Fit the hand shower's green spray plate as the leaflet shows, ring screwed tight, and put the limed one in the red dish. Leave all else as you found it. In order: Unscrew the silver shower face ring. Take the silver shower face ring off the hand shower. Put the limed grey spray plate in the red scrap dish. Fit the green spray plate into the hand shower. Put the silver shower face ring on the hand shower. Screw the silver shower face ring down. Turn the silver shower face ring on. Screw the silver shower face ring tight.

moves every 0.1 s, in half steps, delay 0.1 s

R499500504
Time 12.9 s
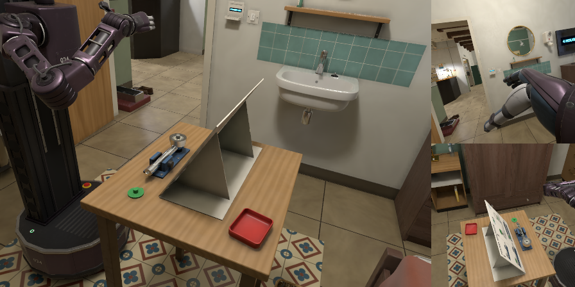C530 R434547535470542586578460548081t513490603i518589604m503590605r489590602l476588586e401576439

B503498502
B510493505
B520486510
B530479516
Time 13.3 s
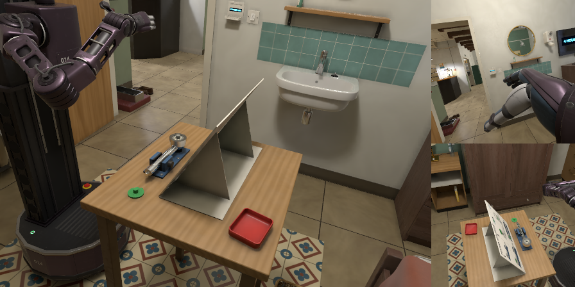C530 R435547535469542585578460548081t513490603i518589604m503590605r489590602l476588586e403576437

R506502493 B538472521
B544468524
B549466526
B552465527
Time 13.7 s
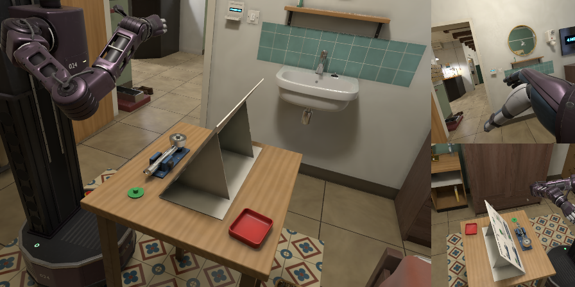C530 R448547522463542583574460553081t513490603i518589604m503590605r489590602l476588586e420576425

B552464528
B551464527
B547467525
B541471522
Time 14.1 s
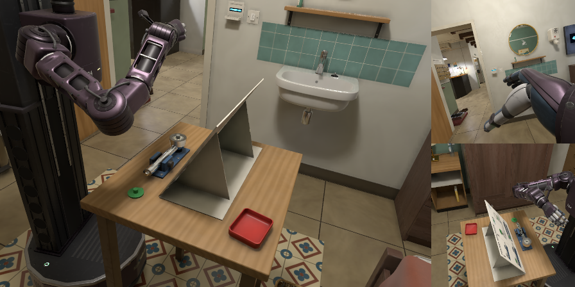C530 R466547508456542580570460559081t513490603i518589604m503590605r489590602l476588586e446576410

B534476518
B525483513
B515489508
hold
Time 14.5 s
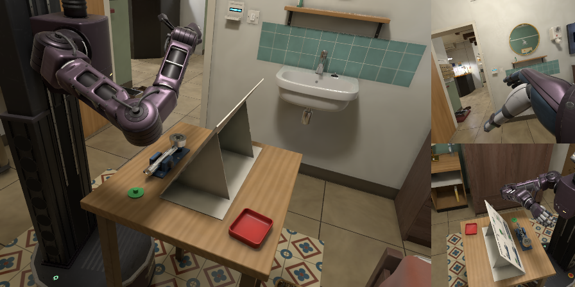C530 R477547501452542577567460563081t513490603i518589604m503590605r489590602l476588586e464576401

hold
hold
hold
hold
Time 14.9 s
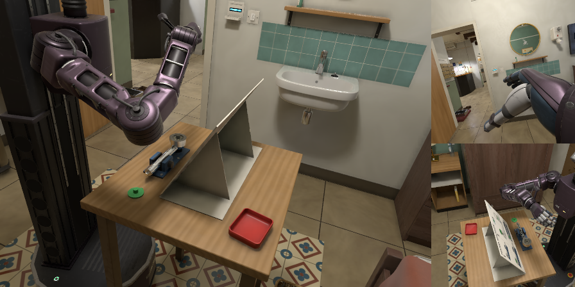C530 R477547502452542577566460563081t513490603i518589604m503590605r489590602l476588586e466576400

hold
hold
hold
hold
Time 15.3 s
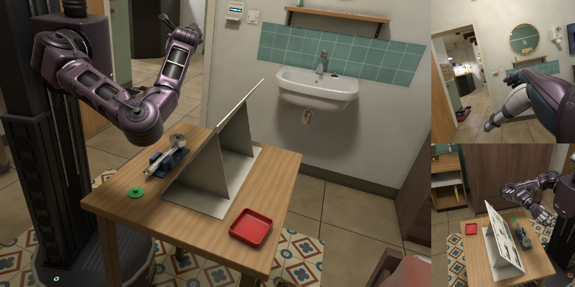C530 R477547501452542577567460563081t513490603i518589604m503590605r489590602l476588586e466576400

Ri501500500r500491501l500498501
Rm501500500r500464495l502480506
Ri502500500m502500500r502446473l505455497
Rr502456456l506448473
Rl504467460
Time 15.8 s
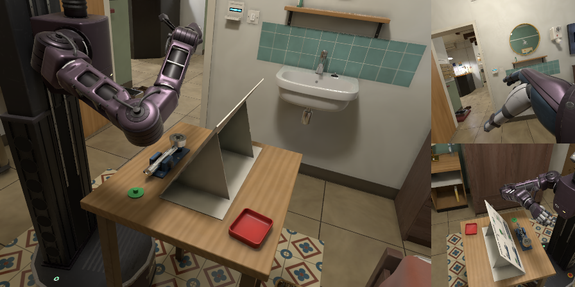C530 R477547501452542577567460563081t513490603i519589604m504590605r489554596l478566591e466576400

Rl502489468
Rl500500488
Rt500501500i500499500m500499500r500501495l500501496
R500504500498502499500t500505501i500494501m500495500r500501496
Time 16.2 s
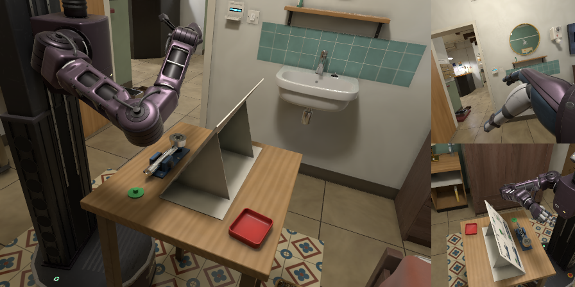C530 R477547501452542577567460563081t513489603i520589604m505590605r491533559l482532552e466576400

R502512494494504498500i500494501
R506528487486508498500t500505501m500495500
R509542482478514498500t500506501i500497500m500499500
R511552476470518496500t500513502i500494501m500496501r500500498l500500498
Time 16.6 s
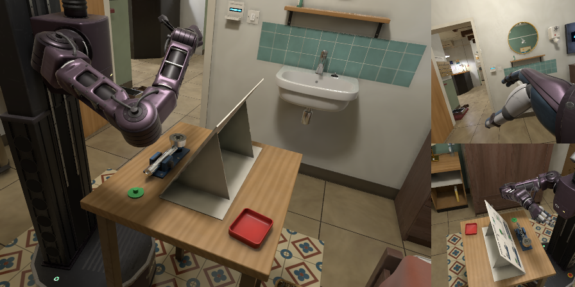C530 R478550500455546577568462563077t513494604i520583605m505585605r491534556l482533550e464575398

R511558474466520495500t499500500i500501500m500499500r501500500l500499500
R511558474466520495500t500497500i500502500m500499500r500500501
R511558476466522495500t500494499r500500501
R511554476464522494500
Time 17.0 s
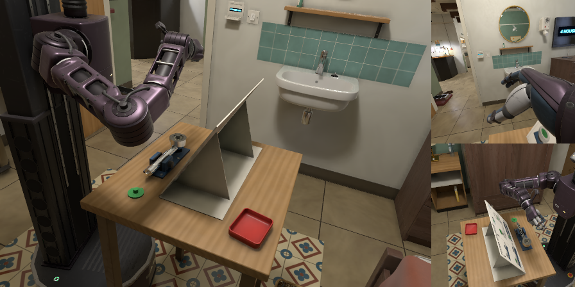C530 R481562494466562570575473560071t512499605i520582606m505583606r492534555l482532550e461571391

R508552477464522494500
R507548481464520494500
R507548483464520494500
R504544485464522496500
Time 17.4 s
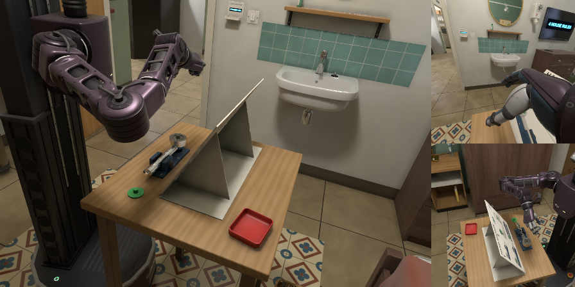C530 R484573489479579557583484553074t512496605i520582606m505583605r492534556l482532550e460567389

R504542487466522497500
R501540488464522494500e520466516
R501538490464520494500e523448521
R500534492464520494500e528432526
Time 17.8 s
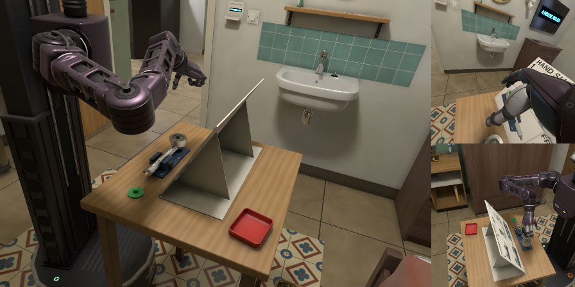C530 R485583485489591539590493542074t512496605i520582606m505583605r492534556l482532550e463563392

R500532494466520495500e527428537
R497530495466522495500e530428550
R495528496464522496500e530412564
R495524496468524497500e523398568
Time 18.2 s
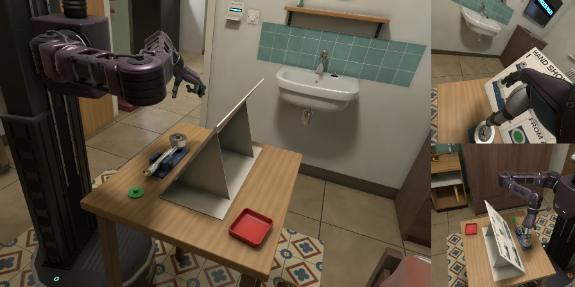C530 R485590482497598518595498530074t512496605i520582606m505583605r492534556l482532550e469549399

R495522496476528497500e513400572
R495520496486534498500e508414571
R495518495494540500500e502428569
R495518496498550501500e500436575
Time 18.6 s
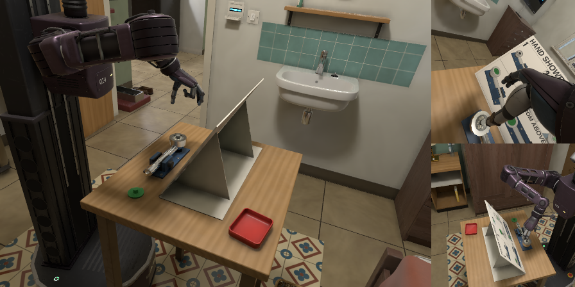C530 R485595480500600501599500511074t512496605i520582606m505583605r492534556l482532550e472531413

R495518496498560501500e499442587
R494518498498572499500e491436608
R495518496500588500500e482438617
R495518496500600500500e490470603
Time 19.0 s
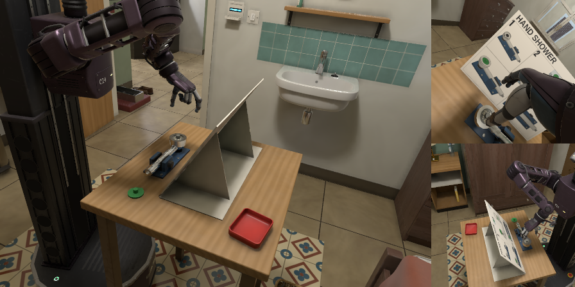C530 R484599479500600500596500470074t512496605i520582606m505583605r492534556l482532550e471518430

R495516496500610500500e497496586
R495518496498614499500e499506572
R495518495498616499500e498510562
R495518496500614500500e503516542
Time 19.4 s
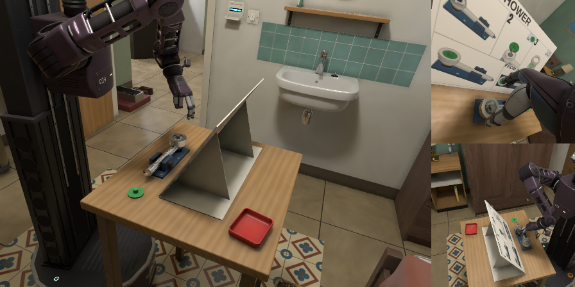C530 R483602478500600500550500413074t512496605i520582606m505583605r492534556l482532550e469514449

R495518496500616500500e507520527
R493520496499614502500e511524511
R493520494499614502500e517528492
R495518495502612501500e523534469
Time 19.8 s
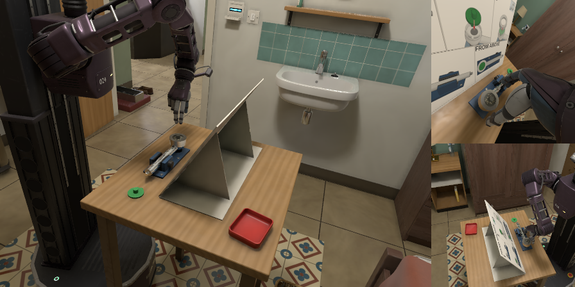C530 R482606477500600500471500404074t512496605i520582606m505583605r492534556l482532550e471518455

R495518495500614500500e528544435
R493518494500614500500e530558407
R493518494500614500500e522556396
R494518492500614500500e507536400
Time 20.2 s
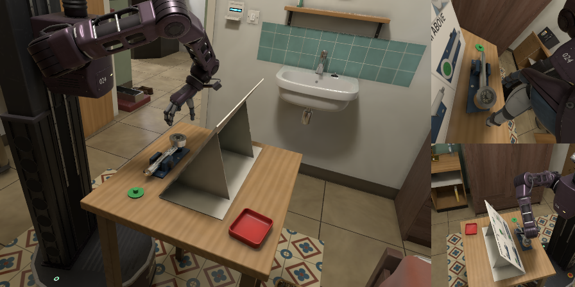C530 R482610476500600500411500454074t512496605i520582606m505583605r492534556l482532550e476527444

R495518495500614500500e496534393
R493518496500614500500e488540385
R493518496502616501500e476524390
R493518494502610501500
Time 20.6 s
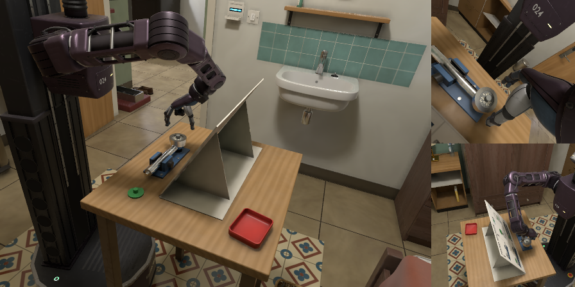C530 R481614475500600499405500532074t512496605i520582606m505583605r492534556l482532550e476535422

R495516496501604498500
R496512499501584498500
R496506501500558500500
R498504501500532500500
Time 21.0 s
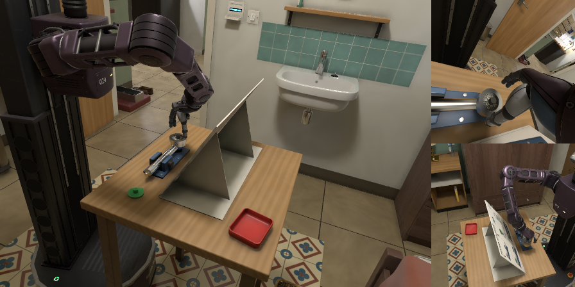C530 R480617473500600500449500586074t512496605i520582606m505583605r492534556l482532550e471533409

hold
R498500501
hold
R498498501500500500500
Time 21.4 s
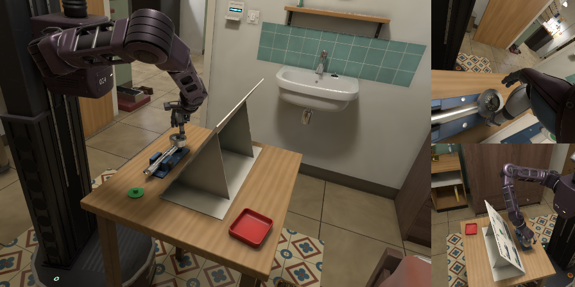C530 R480618473500600500462500592074t512496605i520582606m505583605r492534556l482532550e470532408

R499500502
R499500502
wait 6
R499498504
R498498506
hold
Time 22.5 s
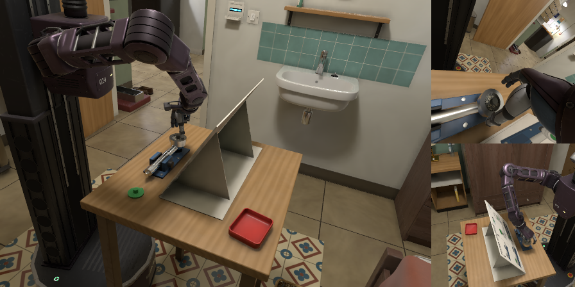C530 R480618473500600500462500592074t512496605i520582606m505583605r492534556l482532550e470532407

hold
R498500501
hold
R498502499
R499512498500504500500t500514502i500494501m500493500r500500499l501501499
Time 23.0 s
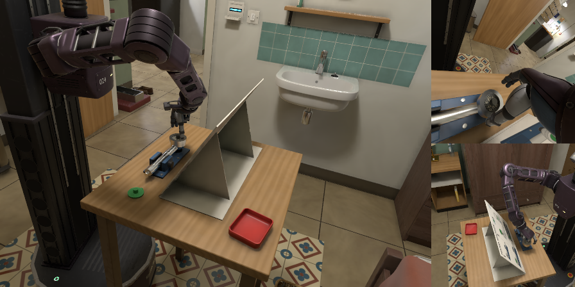C530 R480618473500600500462500592074t512496605i520582606m505583605r492534556l482532550e470532408

R500524494500508500500t500503500i500498500m500499500r500500499l501501500
R497532495t501519501i500491501m500491500r500500499l500501499
R498530499t500496499i500502500m500500499r500500501l500500501
R499518502t500509500i500495500m500492499r500500499l500500499
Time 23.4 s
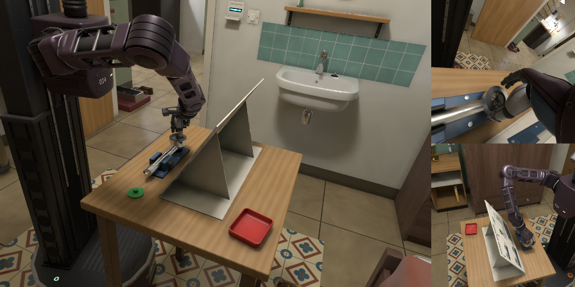C530 R480623472500600500465500594059t513505606i520576606m505577606r492534555l482533550e470534407

R499506504t499492498i500503499m500504500r500500501l500499500
Ri500502499
Ri500498499m500495500
Rt500497500i500490500m500489500
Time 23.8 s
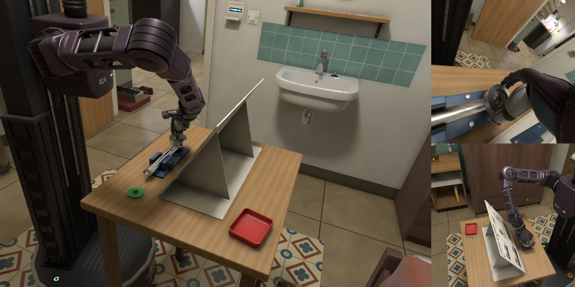C530 R480624472500600500465500594066t512499604i520578606m505579605r492534556l482532550e471536407

Ri500489500
Rt501517500i500496500m500497499r500500499l500501499
Rt502535496i499490499m500490497r500500497l501501498
Rt504549487i498482497m500482494
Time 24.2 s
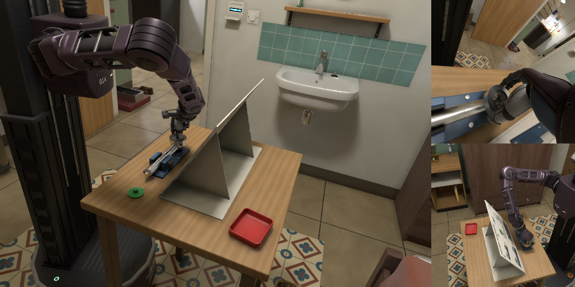C530 R480624472500600500465500594054t513504605i520570606m505571605r492534555l482533549e471536407

R499500502500498500500t503547485i498478496m500479494l501500498
R499498504500488500500t503548483i498473494m499474492r500500498l500500498
R499498504501474498500r500500498
R499500504500454500500t502546484i498474495r500500498l500500498
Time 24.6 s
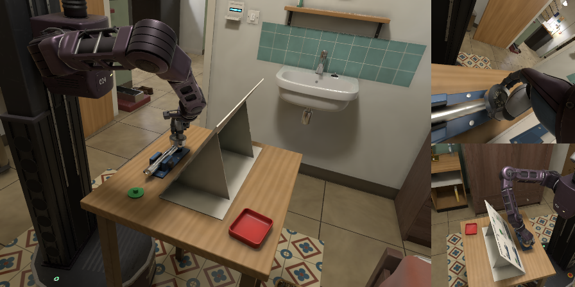C530 R480624472500600500460500592051t515507605i520571605m504571605r492534552l482533547e471536407

R497500503500434500500t498541488i499480497m501480495r500500498
R497500503500412500500t493532492i500484498m502485496r500500498l500501498
R496500501500392500500t489523496i501489499m503490498r500500498
R498500501498384499500t488517498i501492500m503493499r500500498l500501498
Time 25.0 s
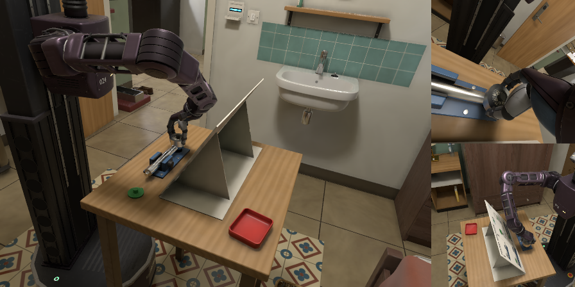C530 R480624472500600500422500562051t517506605i519571605m504570605r492534550l482534545e474541412

R499500504500382500500t493515498i500494500m501493499r500501498
R500498506500382500500t498517499i499492500m500490499l500501499
R498498506501384498500t501528496i499487499m499485497
R498500506499384498500t504543488i498479496m499478494r499501500e507476589
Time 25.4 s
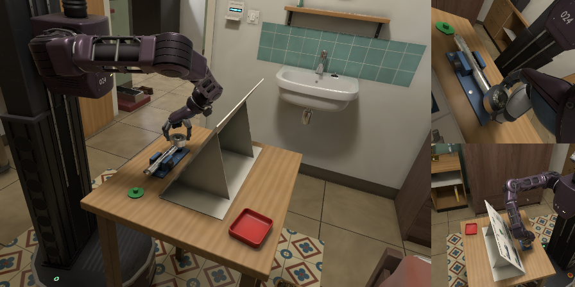C530 R480624472499600501401499485053t511506604i521571606m506571605r492534548l482535543e479544427

R498500506499382498500t504549483i497475495m499475492e499456595
R498498506498384499500t504549482i497475494m499474491e493456585
R496498505500384500500i497474494r500501499
R497500503500384500500t504546484i497475495m499474492
